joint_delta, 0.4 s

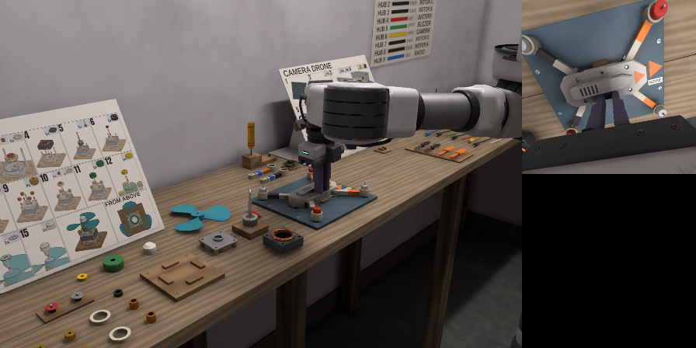R joints -73 96 96 124 86 77 -49, 633 62 46, 1 -9 -100, -1 -100 9, 14. Torso joints 607. Base. Camera -33 947 504, 65 -67 -36, -71 -70 0

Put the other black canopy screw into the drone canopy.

R511512477486472518530500 B500500500
